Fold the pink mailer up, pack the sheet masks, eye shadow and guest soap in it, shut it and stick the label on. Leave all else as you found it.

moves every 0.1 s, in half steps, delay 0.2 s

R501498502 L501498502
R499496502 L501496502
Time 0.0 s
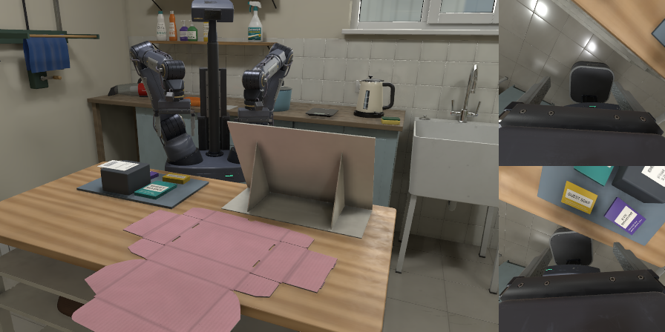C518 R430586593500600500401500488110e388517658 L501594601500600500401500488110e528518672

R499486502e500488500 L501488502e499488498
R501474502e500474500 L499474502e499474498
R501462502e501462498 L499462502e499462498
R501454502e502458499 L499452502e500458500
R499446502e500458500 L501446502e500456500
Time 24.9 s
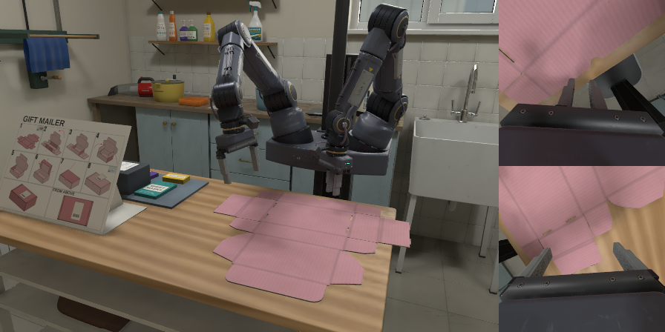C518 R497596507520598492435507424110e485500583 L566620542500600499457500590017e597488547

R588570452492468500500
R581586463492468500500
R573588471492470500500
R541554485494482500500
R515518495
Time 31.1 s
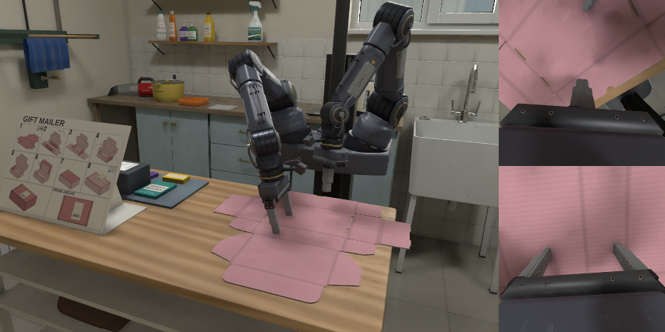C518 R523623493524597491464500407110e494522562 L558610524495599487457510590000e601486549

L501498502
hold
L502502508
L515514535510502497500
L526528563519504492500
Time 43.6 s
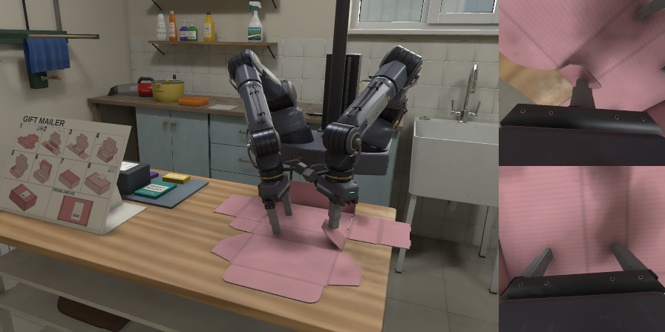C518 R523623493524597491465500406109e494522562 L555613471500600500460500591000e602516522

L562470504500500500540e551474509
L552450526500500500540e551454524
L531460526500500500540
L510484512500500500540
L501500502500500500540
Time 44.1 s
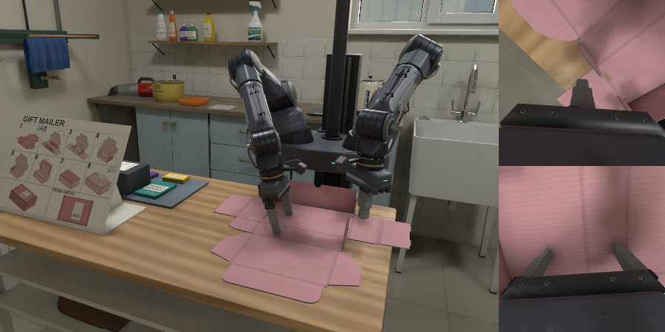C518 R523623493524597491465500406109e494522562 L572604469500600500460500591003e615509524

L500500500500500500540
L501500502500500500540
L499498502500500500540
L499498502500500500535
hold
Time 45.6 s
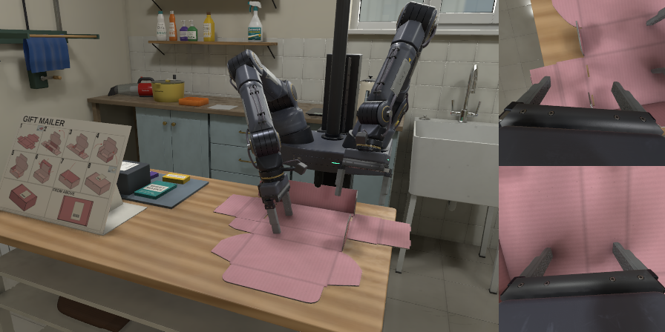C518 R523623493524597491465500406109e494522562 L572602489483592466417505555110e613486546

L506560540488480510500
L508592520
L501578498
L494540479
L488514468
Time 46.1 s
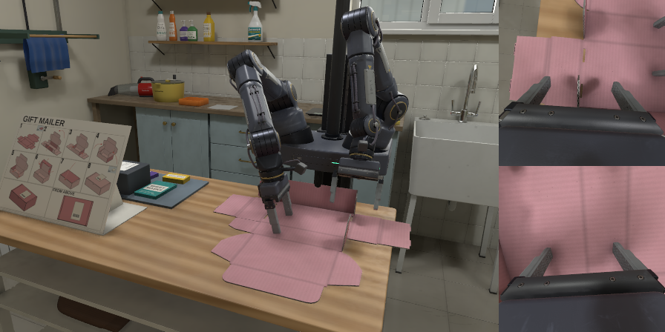C518 R523623493524597491465500406109e494522562 L573615501481586452407500536110e576493558

R502518506 L488512468
R502508506 L492512480
R499494511501500502460 L496514493
R484470545504514505460 L501518502
R464448580507532508460 L502524506
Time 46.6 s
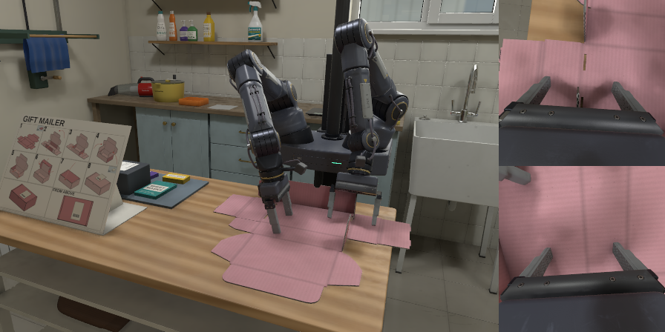C518 R523623493524597491465500406109e494522562 L570621494481586452407500536110e574499551

R439452602507544510460 L504524507
R423478603510546512460
R416492601512546511460
R418496602512544511460
R431496609512544511460
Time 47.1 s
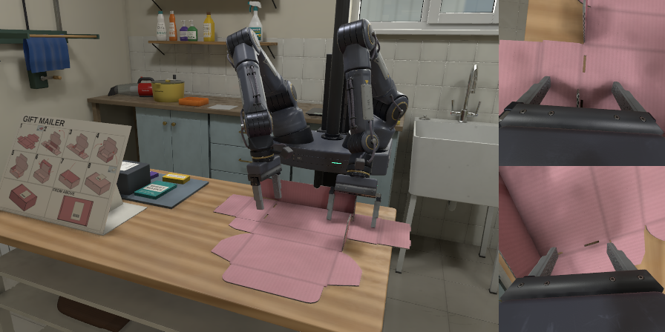C518 R512615513515599491440502420081e492504574 L570622493482587454407500537110e576499549

R447500614512544511460
R471502618510542512460
R498506618509538510460
R544508602506524506469
R584512575
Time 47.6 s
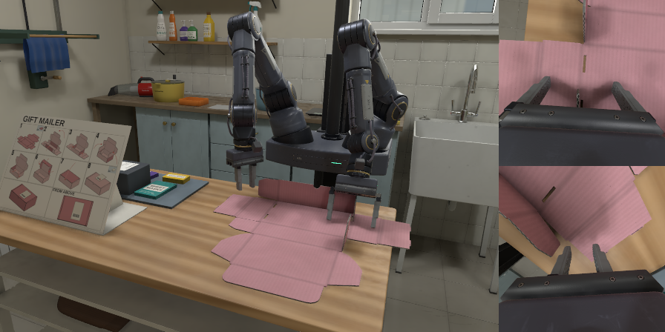C518 R495615542503600497413501450031e493492587 L570622493482587454407500537110e576499549

R602522513
R593532457
R560524450502500499500
R525510480
R506500498
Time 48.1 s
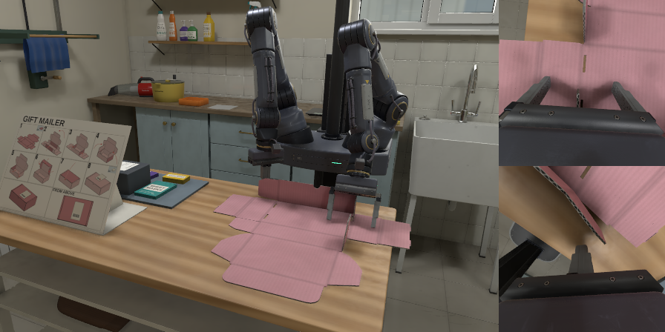C518 R514620552499600500409499460000e508489582 L570622493482587454407500537110e576499549

hold
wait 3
R502498499
hold
hold
hold
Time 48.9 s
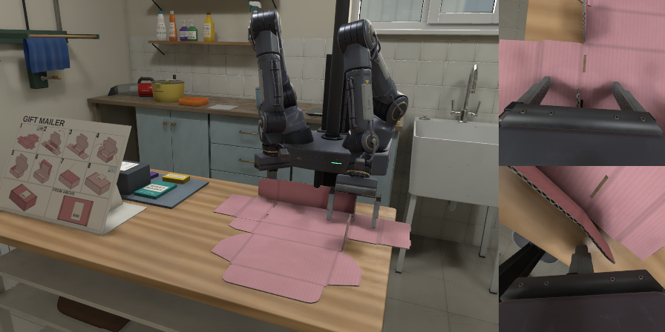C518 R517622549500600500408500460000e510491579 L570622493482587454407500537110e576499549

R473486473
R450476446
R450478434
R471488438
R491492438
R506492438
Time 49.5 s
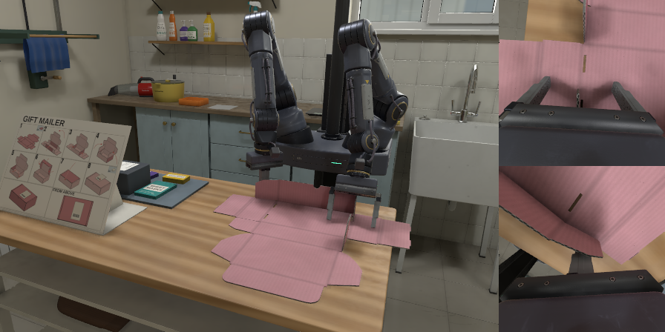C518 R510618542500600500408500460000e504492580 L570622493482587454407500537110e576499549

R524492440
R536494447
R547498456
R553498467
R557500482
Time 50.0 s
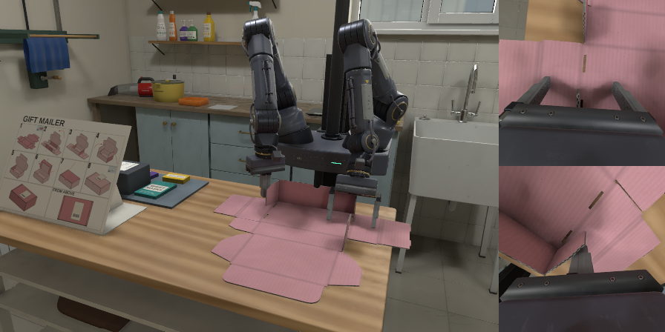C518 R512616525500600500409500459000e506497574 L570622493482587454407500536110e576499549

R557502495
R554502506
R551502516
R543502524
R535504527
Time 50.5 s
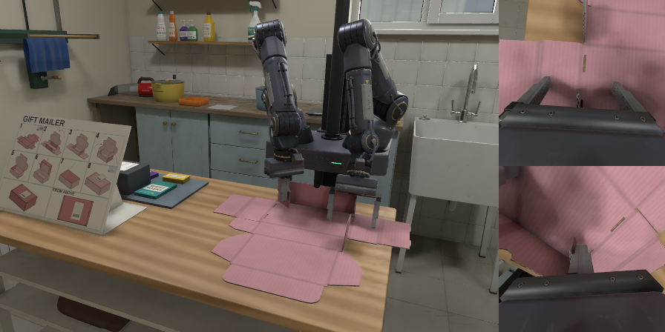C518 R526617520500600500408500460000e514499570 L570622493482587454407500536110e576499549

R520502517
R503500503
R476494484
R447488470
R427488479
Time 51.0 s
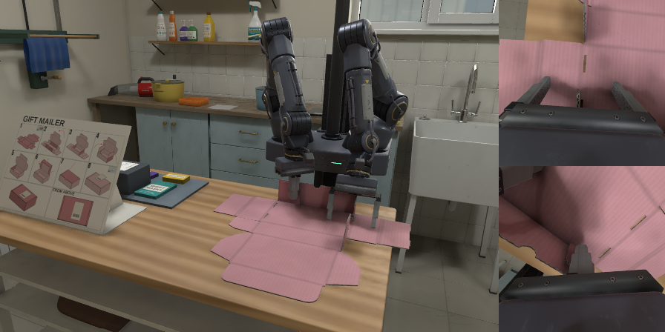C518 R532617525500600500409500460000e519497571 L570622493482587454407500537110e576499549

R418490498
R425490523
R434490531
R423496494
R405502450
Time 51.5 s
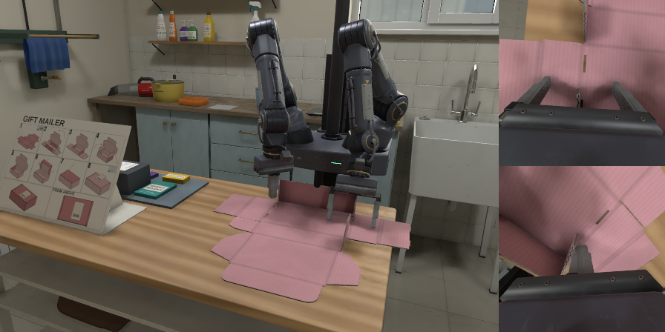C518 R515615522500600500409500460000e508497573 L570622493482587454407500537110e576499549

R401506424
R404508419
R416522411
R441534411
R469526440
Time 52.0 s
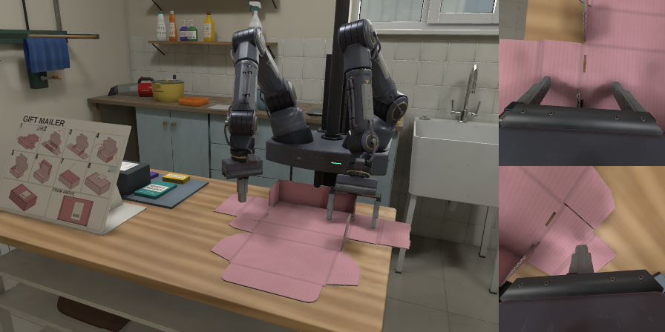C518 R494615513500600500409500460000e496507570 L570622493482587454407500537110e576499549

R492510480
hold
hold
hold
hold
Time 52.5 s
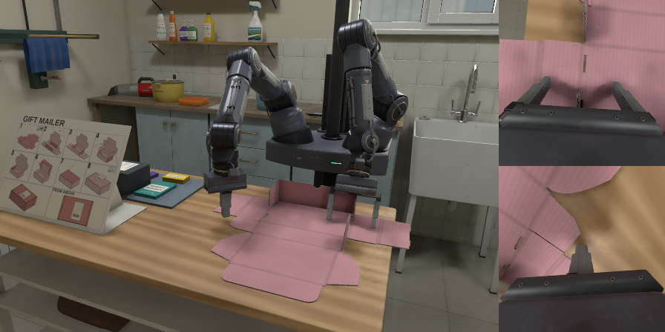C518 R482621498500600500409500460000e493520563 L570622493482587454407500537110e576499549

hold
R504498501
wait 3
R504512505500502500500
R504524507
R504522507
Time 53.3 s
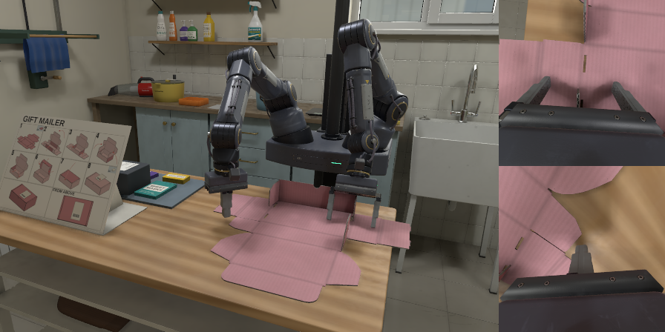C518 R483620498500600500409500460000e494519563 L570622493482587454407500537110e576499549

R504510501
R508502498
R513500496
R513498496
R511494496
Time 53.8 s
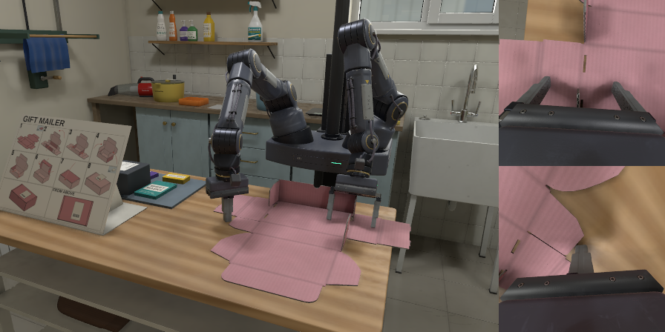C518 R484624499500600500408500460000e494521562 L570622493482587454407500537110e576499549

R512486498
R514478498
R518472497
R522468495
R525468494
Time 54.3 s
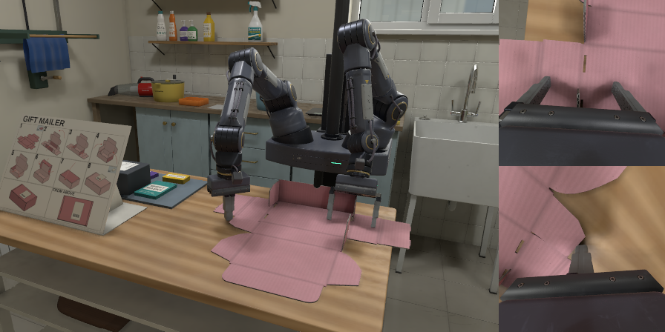C518 R484622498499600500408499461000e495520563 L570622493482587454407500536110e576499549

R529468493
R533470492
R535474491
R539478490
R541484490
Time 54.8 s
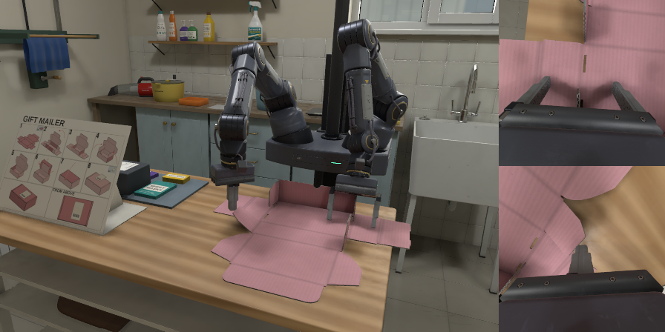C518 R488614497499600500408499461000e497515564 L570622493482587454407500536110e576499549

R545492488
R544496487
R545496484
R549498481
R549506483
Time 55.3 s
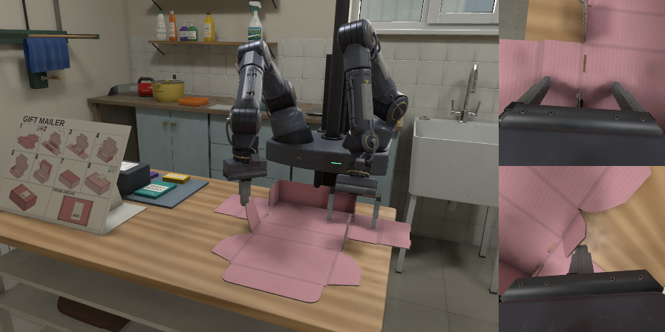C518 R497609494500600500408500460000e502514563 L570622493482587454407500536110e576499549

R547514483
R545524484
R540530486
R532534488
R524538490
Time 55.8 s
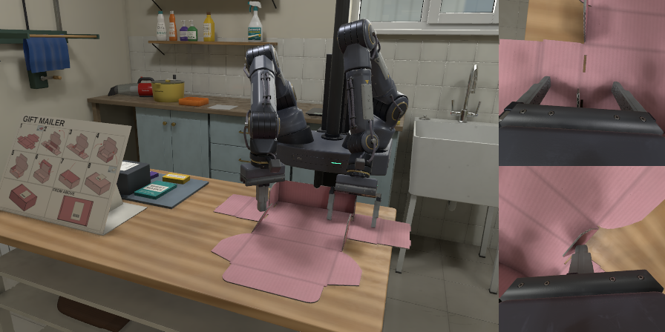C518 R509612489500600500408500460000e508518559 L570622493482587454407500536110e576499549

R517538495
R511538496
R506524500
R501502502
R493472504
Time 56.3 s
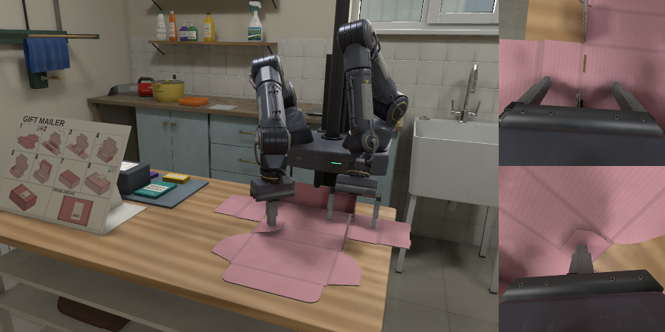C518 R515622487500600500408500460000e512525555 L570622493482587454407500536110e576499549

R480440510
R457430517
R439446527
R430472530
R432490523500506500500
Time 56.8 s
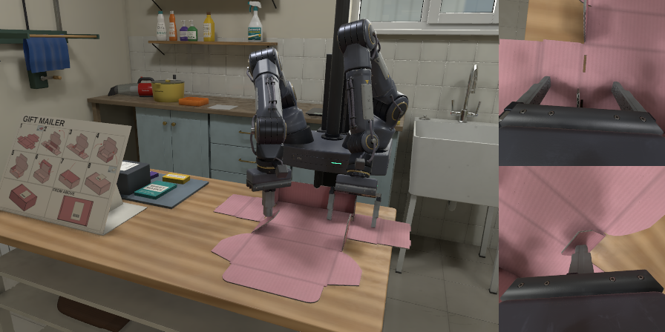C518 R510613488500600500408500460000e509518558 L570622493482587454407500536110e576499549

R451500490498530501500
R473500452496554501500
R489504436496568499500
R496510440494572500500
R515526460494570502500
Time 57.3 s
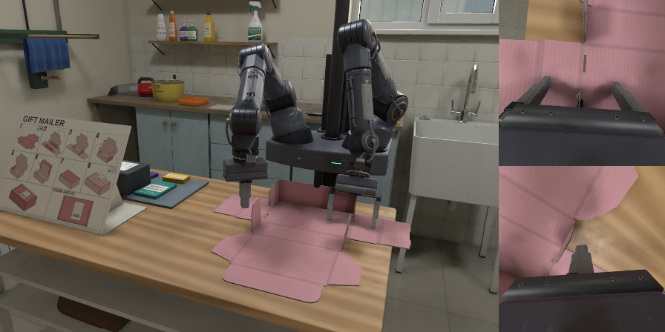C518 R496609488500600499402499479000e503518560 L570622493482587454407500536110e576499549

R534540473496568501500
R528530487496542499500
R511510496
R502498501498502501500
hold
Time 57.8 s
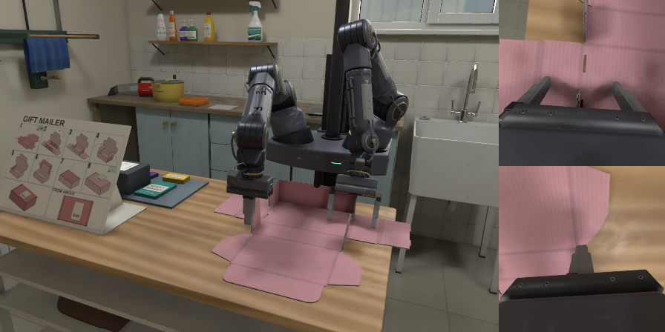C518 R499616478498600496407500536000e510530553 L570622493482587454407500536110e576499550

hold
hold
hold
R499498502
hold
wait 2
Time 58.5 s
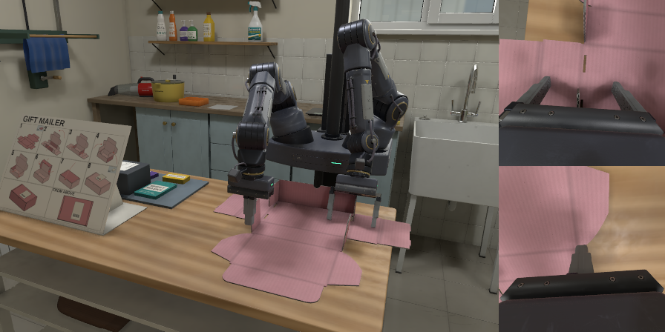C518 R499616478498600495407500537000e510529554 L570622493482587454407500536110e576499549

R503498510
R505492517
R506476521494498502500
R510462526489498505500
R516456539483500507500
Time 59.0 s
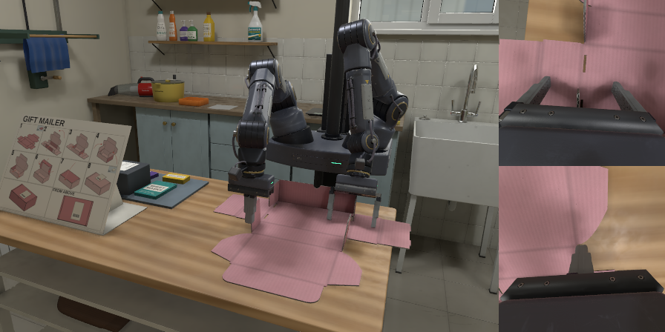C518 R500615480498600494407500537000e510527555 L570622493482587454407500536110e576499549

R521460548478500509500
R525466553474500510500e533408555
R528474558476500510500
R532486563483500507500
R529498562490500503500
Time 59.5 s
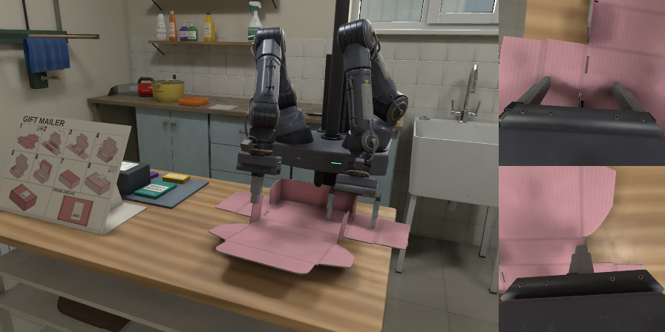C518 R504605490490596475407500536000e514504566 L570622494481587454407500537109e576499549

R520504538496500501500
hold
hold
hold
R498514540506516498500
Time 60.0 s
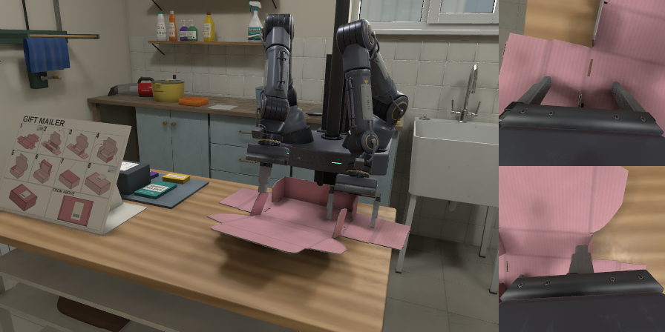C518 R508602498487593466407500536000e520493574 L570622494481587454407500537109e575499550

R494512569506530498500
R505518578506524498500
R518528566
R525538553506504500500
R524542545
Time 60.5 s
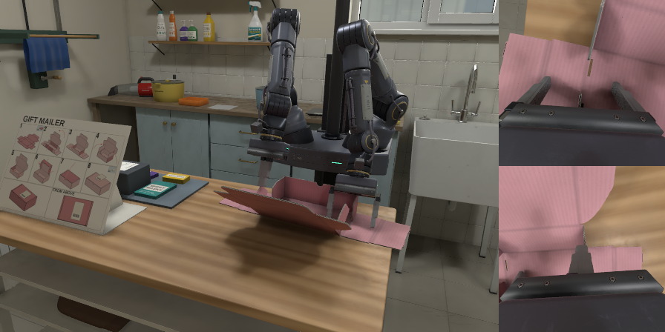C518 R508601508483593467412501548000e525489579 L570622494481586453407500537109e575499550

R512536526
R502528506
hold
hold
hold
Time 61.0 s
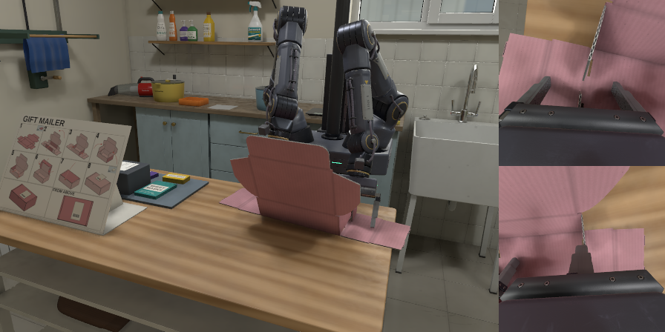C518 R513604517483594470413500549000e531487581 L570622494481586453407500537109e575500550

R499528504 L505520503498498501460
R506536513 L505520503498498501460
R503534510 L505520503496498501460
hold
L505522503496498501460
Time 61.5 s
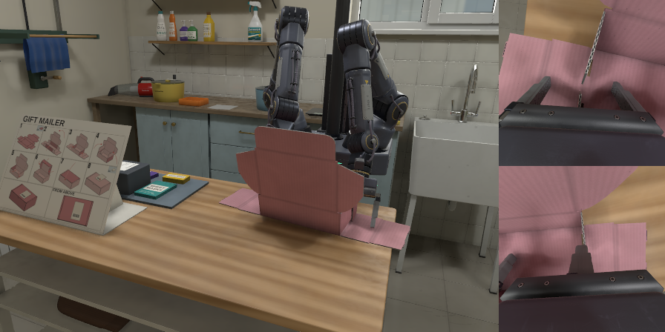C518 R515607520483594471413499549000e532488581 L570622494481586453407500537109e575499549

L505522503496498501460
L504522505498500501460
L502520506498500501460
L502520508498500501460
L502522508498500501460
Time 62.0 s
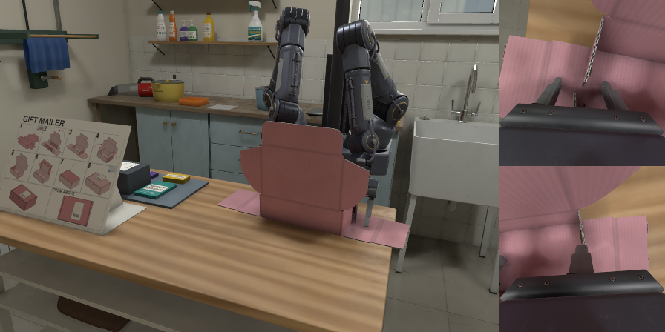C518 R515608519483594470413500549000e533488580 L570622493482586453407500536067e575499550

L502522508496500501460
L500522508496500501469
hold
hold
R499490496
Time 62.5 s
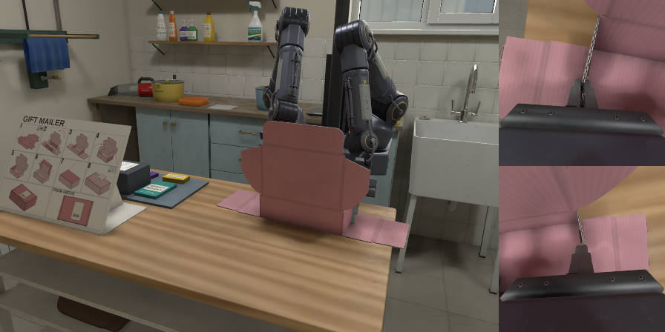C518 R514608519483594470413500549000e533489580 L570622494482586453407500536004e574500551

R492474500500500500530
R461468524491500505500
R426480552485500511500
R409508557481500514500
R402534549482500516500
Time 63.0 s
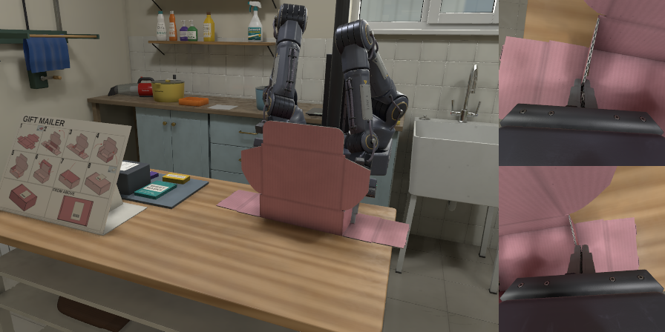C518 R510604521481593468413500549001e531486584 L570622494481586453407500537004e574499550

R403548544482502516500
R400550543480502517500
R401550545480500517500
R408546543481500514500
R442530528488500510500e474556449
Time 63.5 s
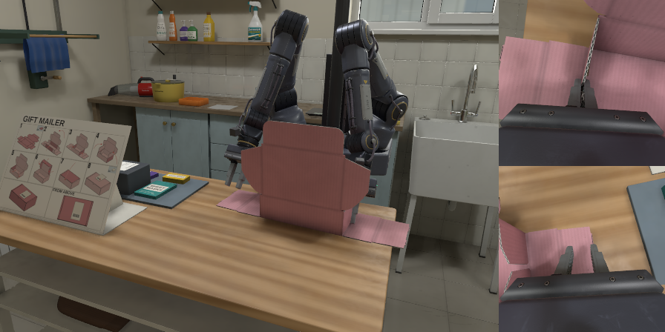C518 R483614535468582452414496550030e531492576 L570622494481586453407499537004e574499550

hold
hold
hold
hold
hold
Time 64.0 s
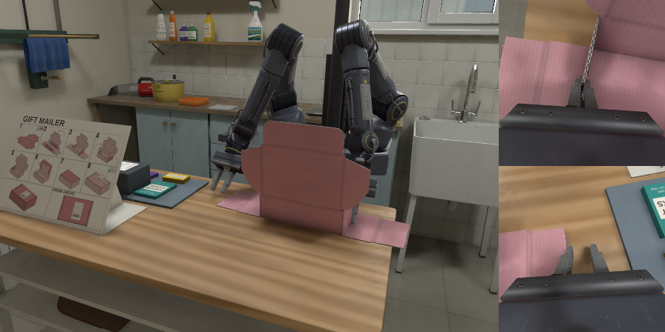C518 R472619540464576446414495550030e525503566 L570622494481586453407499537004e574499550

R501500498
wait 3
L506520506
L502520508
hold
hold
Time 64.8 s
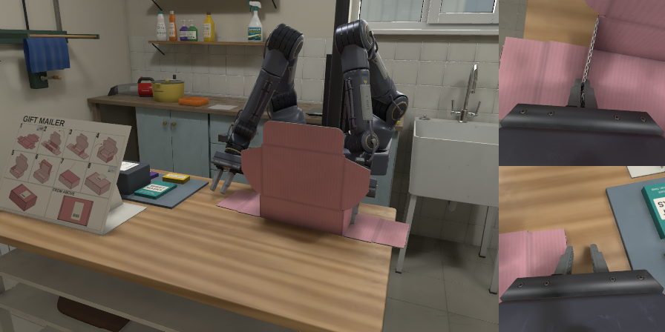C518 R472619539464576447414494550030e526503566 L570622494481586453407499537003e574499550

hold
R502510499
R504520499
R504520499
R504512499
R510504497
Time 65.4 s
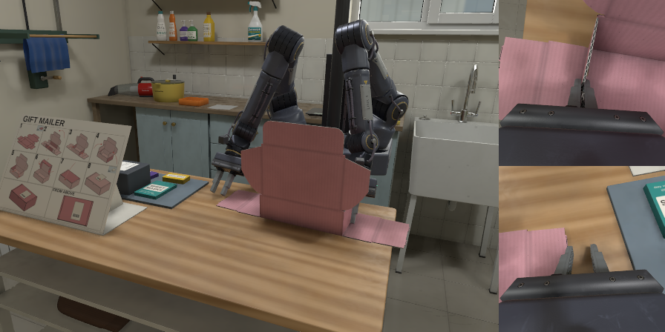C518 R473621539464576447414494550030e526505564 L570622494480586453407499537003e574499550

R513500496
R511496496
R510492497 L502522508
R510482497
R513474496
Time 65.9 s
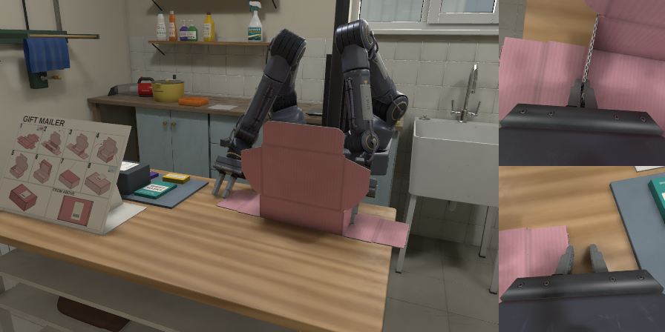C518 R474622538463576447414494551029e528507563 L569622494480586453407499538003e574499550

R517468495
R519468492
R522468491
R526468490
R528472489
